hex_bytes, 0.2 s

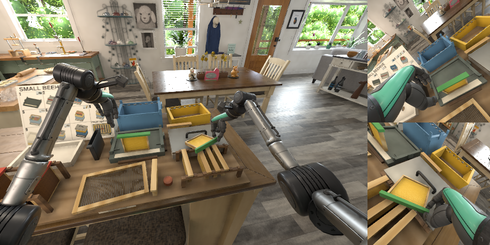R 156 437 526, -4 95 -31, -53 24 81, 0, tips 15 37 123, 17 55 125, 6 44 68, -10 40 60, -21 40 55. L -264 297 464, 3 100 2, 21 2 -98, 40, tips 15 -19 125, 21 -74 125, 4 -75 125, -12 -75 121, -27 -77 109. Base. Head -8 32. Camera 1438, 0 55 83, 100 0 0

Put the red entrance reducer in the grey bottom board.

7FE7C07F9800800800FFF8008008008008008008008017EB80180A7EF7FE80C7E980080080080080080095E800800800800800800800800800800800800800800800800800800800800
